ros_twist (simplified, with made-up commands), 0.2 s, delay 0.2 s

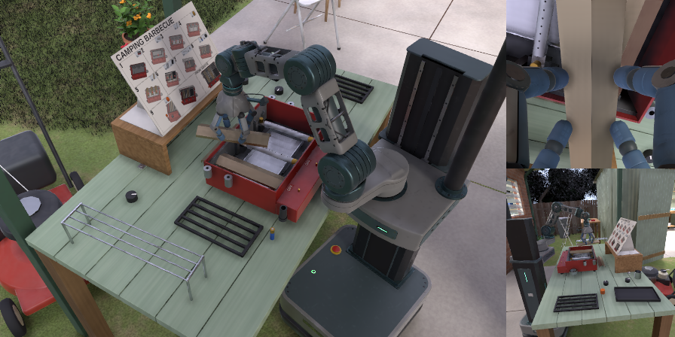R 229 -448 201, 1 -1 -100, 98 -22 1, 69, tips 0 -43 157, 45 0 158, 0 45 158, -43 0 158. Base. Camera 961 380 1167, -49 -50 -72, -71 71 -1

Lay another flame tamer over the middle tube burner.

twist: {linear: {x: -0.209, y: 0.096, z: -0.053}, angular: {x: 0.01, y: 0.01, z: -0.52}}
gripper: {position: 0.054}
thumb: {thumb_x: 0.000, thumb_y: 0.000, thumb_z: 0.000}
index: {index_x: 0.000, index_y: 0.000, index_z: 0.000}
middle: {middle_x: 0.000, middle_y: 0.000, middle_z: 0.000}
ring: {ring_x: 0.000, ring_y: 0.000, ring_z: 0.000}
cmd_vel: {linear: {x: 0.000, y: 0.000}, angular: {z: 0.00}}
